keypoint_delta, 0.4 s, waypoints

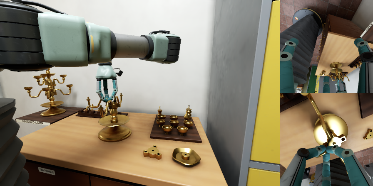R -150 131 591, 2 100 -5, 38 -5 -92, 3, tips 0 -11 146, 6 4 145, -10 5 146. L -634 46 475, 31 95 0, -46 15 87, 142, tips 0 82 147, 71 -41 147, -71 -41 147. Base. Camera 1198, 0 18 98, 100 2 0

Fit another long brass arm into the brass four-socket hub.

R500501500498500504502499496t500498500i502501500m498501500 L500500500 B500500500
